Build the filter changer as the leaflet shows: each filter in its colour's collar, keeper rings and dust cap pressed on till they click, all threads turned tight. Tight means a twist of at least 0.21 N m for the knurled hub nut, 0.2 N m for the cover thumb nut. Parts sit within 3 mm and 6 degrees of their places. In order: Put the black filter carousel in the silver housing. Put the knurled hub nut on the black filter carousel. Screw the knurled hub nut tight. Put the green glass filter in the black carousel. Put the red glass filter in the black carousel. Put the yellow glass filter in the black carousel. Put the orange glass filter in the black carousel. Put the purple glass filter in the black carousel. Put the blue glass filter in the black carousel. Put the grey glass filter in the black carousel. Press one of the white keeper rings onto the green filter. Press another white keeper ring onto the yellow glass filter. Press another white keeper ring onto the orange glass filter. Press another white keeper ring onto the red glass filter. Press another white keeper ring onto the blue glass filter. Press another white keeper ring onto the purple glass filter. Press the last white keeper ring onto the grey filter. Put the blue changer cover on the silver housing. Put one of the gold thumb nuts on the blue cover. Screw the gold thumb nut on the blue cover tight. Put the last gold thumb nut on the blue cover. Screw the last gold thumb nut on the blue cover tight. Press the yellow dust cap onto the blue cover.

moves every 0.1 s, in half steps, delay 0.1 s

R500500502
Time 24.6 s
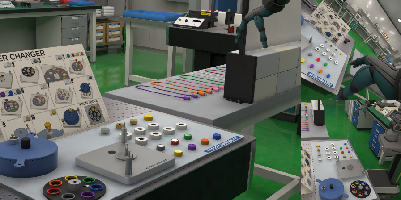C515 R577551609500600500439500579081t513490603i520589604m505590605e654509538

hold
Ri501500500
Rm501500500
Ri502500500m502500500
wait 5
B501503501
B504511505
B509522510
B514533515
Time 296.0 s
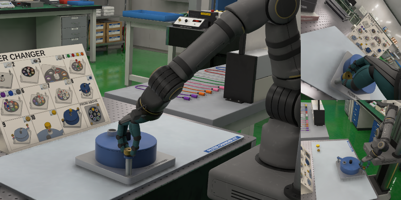C515 R493610541499600500452500588018t514523604i520554605m505554605e571520539

R501500504500632500500
R501500504500632500500
R501500504498632500500
R501500504498614500500
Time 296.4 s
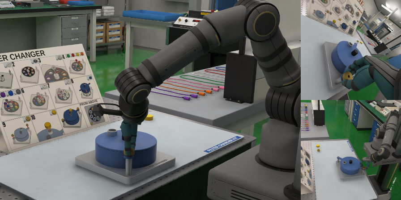C515 R493610541499600501528499596019t513523604i520554605m506555605e558529531

R501500504498572500500
hold
R502498502498508500500
hold
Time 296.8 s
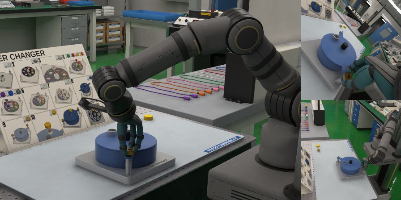C515 R493610541499600501556500583019t513523604i520554605m506555605e553534531

hold
hold
R502500502500494500500t500509498i500496499m500497499
R502498502500480500500t500501500i500499500m500499500
R501498504500442500500t500499500i500501500m500501500
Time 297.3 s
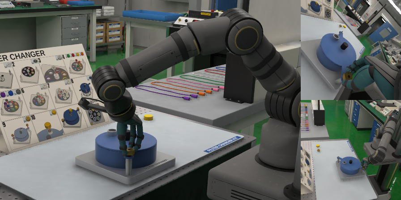C515 R493610541499600501554499584020t513522605i520554605m506555605e553533531

R501498504498402500500t500499500i499502500m500502500
R502498502500372500500t499499500i500503500m500503500
R502498500500360498500t499498500i500503500m500503500
R502500500502358498500t499496499i500506500m500505500
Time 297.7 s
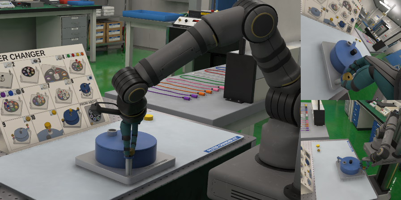C515 R493610541499600500494500600025t513519605i520557605m506558605e564524534

R500500500500356500500t499496499m500505500
R500500500500358500500t500497500i500504500
R502498500500362500500t500499500
R502498500500382500500
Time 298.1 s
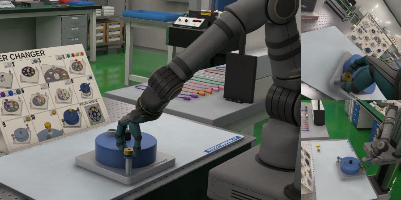C515 R493610541500600501422500562034t512516604i520562605m506562605e576517544

R502498500500406500500
R502498502498426500500
R502500502498434500500
R500498502498442500500
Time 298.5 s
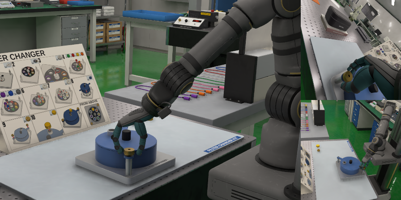C515 R494610540501600500401501516034t513516604i520562605m506563605e581515550

R499498504500448502500
R499498504502454502500
R499500506502458500500
R499500504502458500500
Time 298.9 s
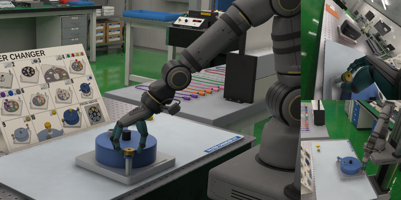C515 R494611541500600501401500487034t513516604i520562605m506563605e581515553

R500498500500458500500e489502526
R500498500500454500500
R500498502500432498500
R498498502500402500500
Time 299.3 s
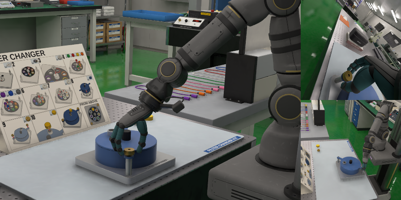C515 R494610541500600501408501461034t513516604i520562605m506563605e579516557

R498498502498378500500
R500498502498366500500
R500498502498360500500
R502500502500358498500
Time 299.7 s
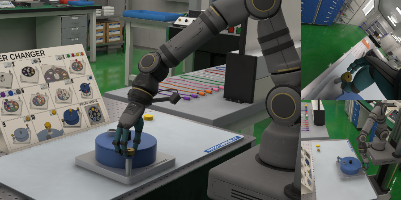C515 R493610540499600500459500409034t513516604i520562605m506563605e568521568

R501502504500358498500
R501502506502358498500
R501502506502358498500
R501502504504360499500t500501500m500499500
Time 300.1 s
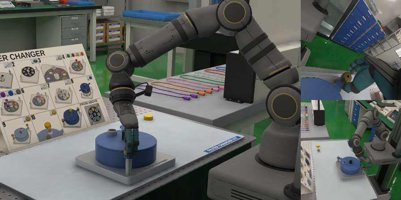C515 R493610541499600499541500409034t513516604i520562605m506563605e552533573

R502502502504388499500t500505500i500496500m500495500
R502502502504428499500
R502500502502466498500t500505500i500496500m500495500
R502500502t500504500i500496500m500495500
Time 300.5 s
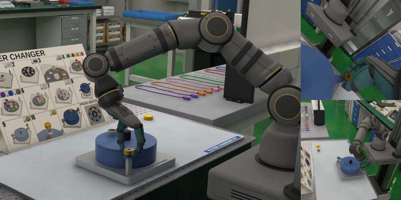C515 R493610541500600500581500441025t513520604i520558605m506558605e544540570

Rt500504500i500496500m500495500
Rt500501500i500496500m500499500
Ri500499500m500499499
Rt500506498i500498499m499496498
Rt501511497i499496499m499493498
R500500502500514500500t501511497
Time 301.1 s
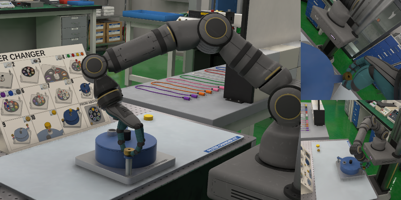C515 R493610541500600500581500442020t513523604i520556605m505556605e543540570

R502500502500554502500
R502498502500598502500i499495499m500494498
R502498502500630502500t501511498
R500498502498640500500t501512497i499494498m500493497
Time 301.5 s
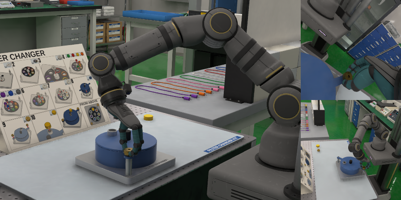C515 R494610541499600501549501413020t513523604i520555605m505555605e550534573

R500498502498642502500t501514496m500492497
R500500502498642502500t501515496i499493498
R502500502500642502500
R502498502498642500500
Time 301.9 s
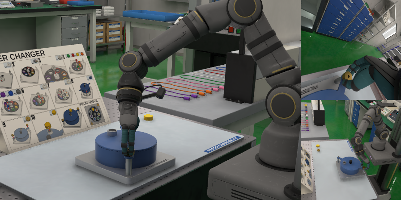C515 R493610540500600500467500405019t513523604i520555605m506555605e566522570

R501498504500642500500t501515495
R501500504500632502500
R501500504500602502500
R499498504500570502500
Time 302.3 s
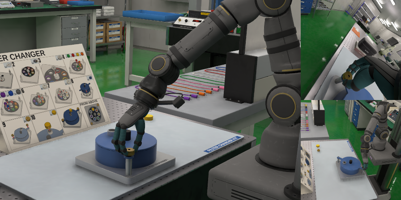C515 R494610541500600500410500456019t513524604i520556605m506556605e578516559

R499498504500548502500
R500498502500542500500
R500498502500542500500
R500498502500540500500
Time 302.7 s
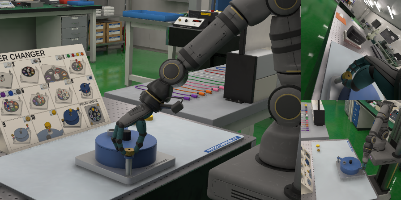C515 R494610541500600500402500483019t514524604i520556605m506555605e581515555

R500498502500542500500t499508498i499494498m500494498
R500498502498546500500e504502476
R500498502500552500500
R500498502500554502500t500511497m499493497
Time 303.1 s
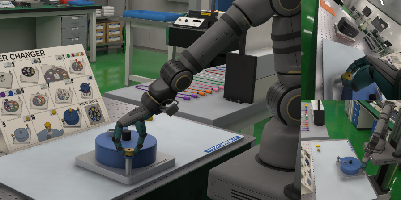C515 R494610540501600500400501507019t512524604i520556605m506556605e581515551

R499498504500556502500t500512496i499493498m499492497
R499498504500562502500t501514496m499491497
R499498504500586500500t501512497i499494499m500492498
R499498504500614500500t501509498i499495499m500494498
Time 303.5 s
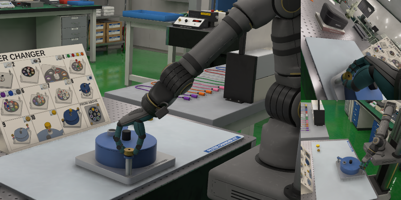C515 R494610541500600500410500543019t512523604i520555605m505555605e579516547

R499498504500634500500
R499498504500640500500t501512497
R501498504500642500500t501514496e423548433
R502500502500638500500t502516495i499495498m500494497
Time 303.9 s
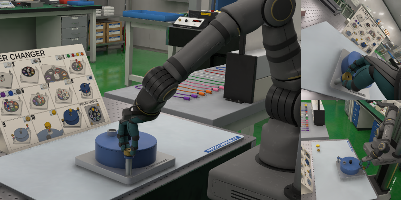C515 R493610541500600500468500595020t511522604i520554605m506555605e568521538

R502500502500622500500t503517495i499494498m500493497
R502500502500604500500
R502498502498582500500t506516496
R502498502498568500500t507513497i499496499m499494498
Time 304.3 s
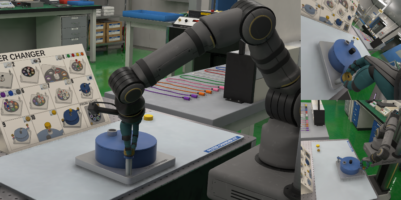C515 R493610541499600501533499595018t508523604i520554605m506555605e557530531

R502498502498552500500t508515496i499495499m499493498
R502500502500538500500m499492497
R499500504500522500500i499494498
R499500504t509516495m499493497
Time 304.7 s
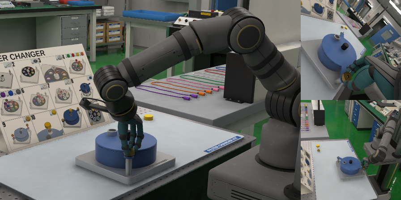C515 R494610540500600501556499583018t509524604i520554605m506554605e553534531

hold
hold
R497498506498494500500t507511498i499495499m500496499
R497498506498482500500t502503500i499498500m500499500
R497498506500444500500t500499500i500501500m500501500
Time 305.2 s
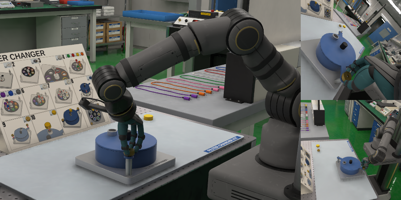C515 R494610540500600501556500583018t509524604i520555605m505554605e553533531

R497500504500404502500t500499500m500501500
R500500502500372500500t501499500i500502500m500502500
R502498502500362500500t501498500i500503500m500503500
R502498500502360500500t501496500i500506500m500507500
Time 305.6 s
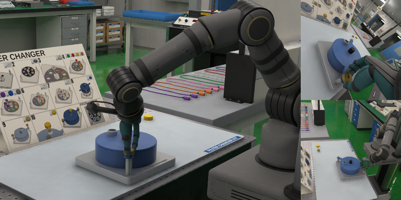C515 R493610541500600500505500600023t509520604i520556605m505556605e564525534

R500498500500360500500t502495500
R500500500500362500500t503497500
R502500500500364500500
R504500501500380500500t502500500i500501500
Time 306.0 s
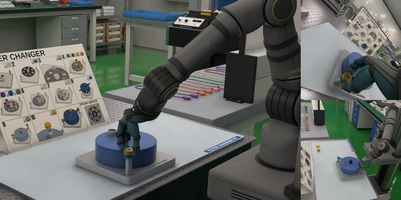C515 R493610541500600500430500572033t511516604i520561605m505562605e576517544

R504498501500398500500
R502498502500412500500
R500498502500426500500
R499498504500440502500
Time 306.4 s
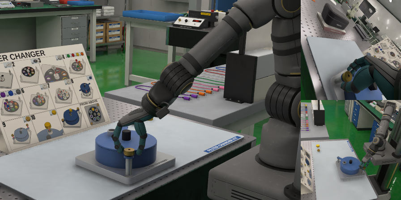C515 R494610541501600501402500518033t512516604i520562605m505562605e581515550

R499498504500452502500
R499500504500458500500
R499500504500460500500
R500500502500460500500
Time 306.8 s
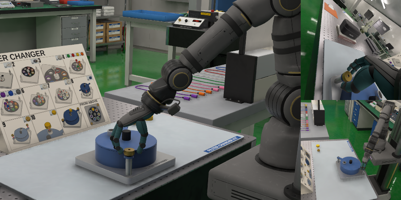C515 R494610541500600501401500489033t512516604i520562605m505562605e581515553

R500498502500456500500e489502526
R500498500500436500500
R500498502500414500500
R498496500500392500500
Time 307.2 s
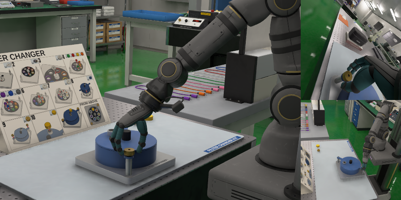C515 R494611541501600501408501461033t512516604i520562605m505562605e578516558

R498498500498376500500
R500500502500388500500
R501502506498426500500
hold
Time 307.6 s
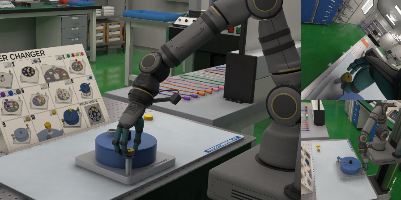C515 R493610540499600500452500412033t512516604i520562605m505562605e568520566

hold
hold
R500498502500500498500
R498498502t500503500i500498500m501498500
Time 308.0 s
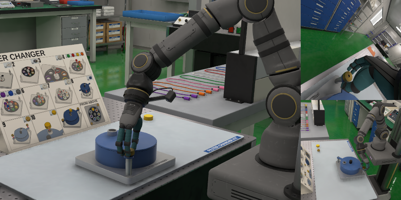C515 R494610541500600500459500409033t512516604i520562605m505562605e568521567

Rt500505500i500496500m501495500
R500500500
Rt500504500i500496500m500495500
Rt500504500i500496500m500495500
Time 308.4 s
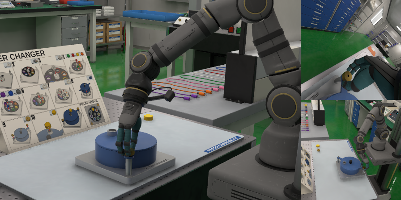C515 R493610541500600500459500409024t513521604i520558605m506557605e567521567

Rt500504500m500495500
Rt500499500i500496500m499500500
Rt501505499i499499500m499497499
Rt502517495i498494498m499492496
Rt503526491i498490497m500488495
R500500502500504500500t502520493i499491497m500491496
R500498502500524500500t502520493i499490497m500490496
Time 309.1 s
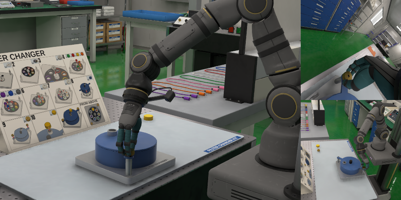C515 R493610541500600500458500409018t512524604i520556605m505555605e567521567

R500498500502544500500m499489496
R502498500502556500500t503521493
R502498500500552500500t504522492
R500498502500542502500
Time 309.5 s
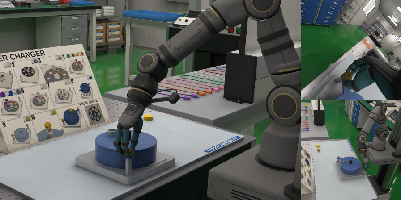C515 R493610541501600501436501424017t508524604i520554605m505554605e572518563

R500498502500532502500t508524491i498489497m500487495
Rt509527489i498488496m500486494
R500498502500510500500t510527489
hold
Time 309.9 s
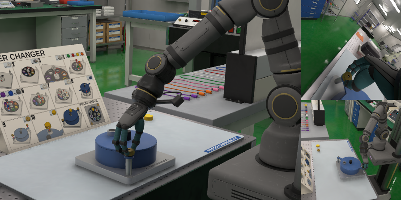C515 R494610541500600501426500433017t509524604i521554605m505554605e575517561

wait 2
Rt505515496i498494498m500493497
Rt499500500i499500500m500499500
Rt500499500i500501500m500501500
Rt501499500i500502500m500502500
Rt501499500i500502500m500502500
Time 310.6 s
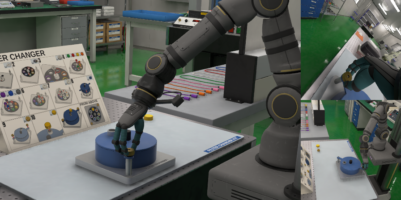C515 R493610541500600501425501434022t508522604i521556605m505557605e575517561

Rt501498500i500503500m500503500
Rt502493500i500507500m500506500
Rt503494500i499507500
Rt503496500i499504500
hold
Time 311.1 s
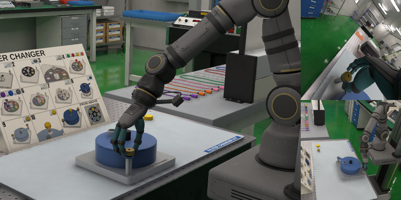C515 R493610541500600501425501434034t511516604i520563605m505562605e575517561

Rt502500500
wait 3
Rt500502500i500498500m500497499
R500500500498500500500t500505500i500496500m500495500
Rm500495500
Rt500504500i500496500m500496500
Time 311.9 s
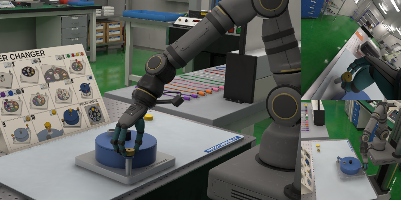C515 R493610540500600500425500434027t513520604i520560605m505559605e574517561

Rt500503500i500496500m500495500
Rt500503500i500496500m500495500
Rt500499500i500496500m500495500
Ri500496500m500500499
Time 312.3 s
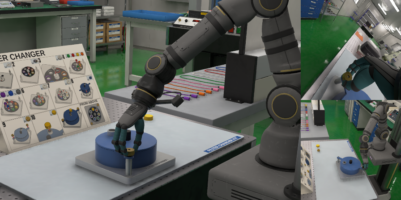C515 R493610540500600500425500434022t513520604i520555605m505555606e574517561

R502500502i500496500m500501499
Rt501512498i499496499m500494498
Rt502524493i498491497m499488496
Rt502524492i498490496m499487495
R500500502500502500500t502523492i498489496m499487495
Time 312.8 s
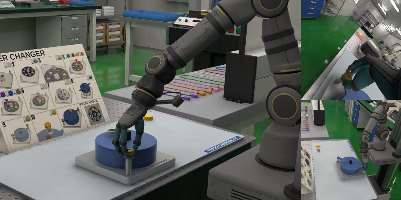C515 R493610540500600500425500434018t512523604i520554605m505554605e574517561

R500500502500520500500i498489496m500487495
R500498502500542500500t503524491i498488496m500486494
R500498502500558500500t504527489i498487495m500485493
R499500504500564500500t505530487i498486495m500483492
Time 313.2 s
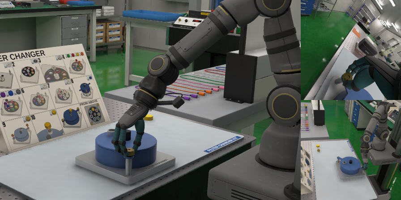C515 R494610540501600500414501449017t510523604i520553605m505554605e577516559

R499500504500560500500t507531486i497486495
R499500504500556500500m499482491
R499498504500552502500t510531486m498481491
R502498502500550502500
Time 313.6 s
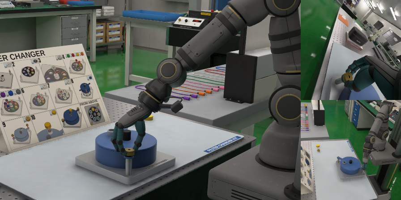C515 R493611540501600500402501480016t507525604i520553605m504553605e580515555

R502498500500548502500t512530486i497485494m500483492
R502498498498550500500
R502498498500556498500t515530486m497482491
R500498502500552500500t509516496i498492498m501490496
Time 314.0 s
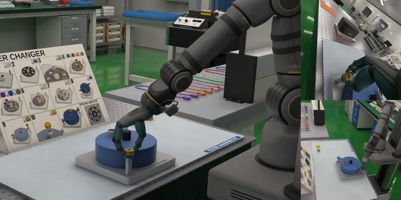C515 R494611540501600499400501508015t504526603i520553605m503553605e581515551

Rt501499500i500499500m504499500
Rt500498500i500501500m505502500
R500498500t501498500i500502500m502501500
Rt501499500i500502500m501502500
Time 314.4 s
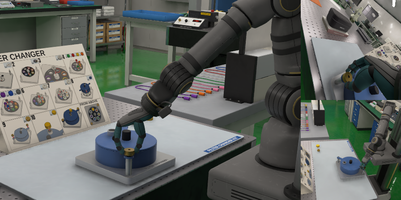C515 R493610540500600500403500522020t504522603i521555605m507556606e580515550

Rt501498500i500502500m500502500
Rt504492501i499508500m500508499
Rt506493501i499507500m499508499
Rt506496501i499505500m499505499
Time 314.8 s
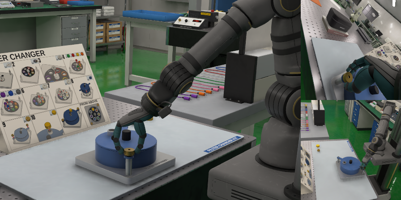C515 R493610540500600500403500523032t508517604i520561605m506562605e580515550

Rm499501500
Rt502500500m499499500
Rt502500500
Rm500499500
Rt501500500
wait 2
R501500504
Rt500503500i500497500m500497500
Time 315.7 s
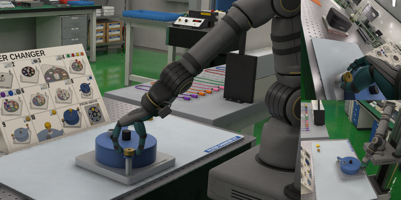C515 R493610540500600500403500523034t513516604i520562605m505563605e580515550

R501498504t500505500i500495500m500495500
Ri500495500m500495500
Rt500504500i500495500m500495500
Rt500504500i500495500m500495500
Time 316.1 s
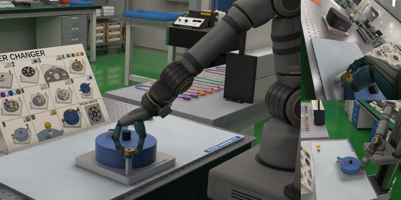C515 R494610541500600500403500523024t513521604i520557605m505557605e581515550

Rt500504500i500495500m500495500
Rt500501500i500499500m500499500
Rt501512497i499494498m500494498
Rt502524491i498488496m499489495
Rt503532486i498484494m499484492
R502500502500504500500
R499500504500522500500t503531486i497483493m499483492
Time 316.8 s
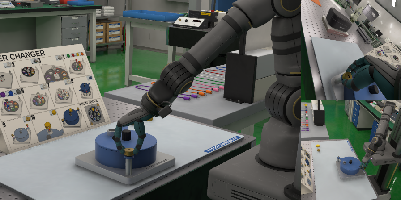C515 R494610540500600500403500523017t513524604i521554605m505555605e581515550

R499500504500544500500t502528488i497485495m499485493
R499498504500558500500t502523491i497488496m500487494
R499498504500564500500t503527489i498486495m501486494
R501500504500564500500t506529488i498486495
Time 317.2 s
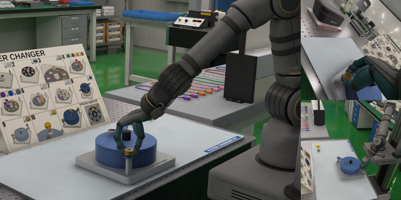C515 R493610540500600500413500549017t509524604i520553605m506555605e578516548

R501500504500566500500t508531486i497485495m499483493
R501500504500566500500m498483492
R501500504500566500500t511531486
R501500504500566500500
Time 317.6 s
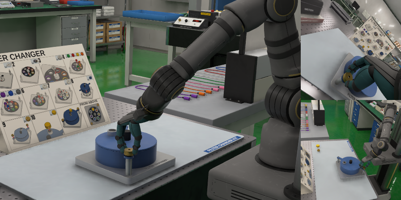C515 R493610540500600500438500578016t504525603i520551605m507555605e572518544

R503500505500564498500t512524491i498490496m498486494
R503500505500546498500t505508498i499497499m499495498
Rt502499500i500501500m500501500
R505498505t503498501i499503501
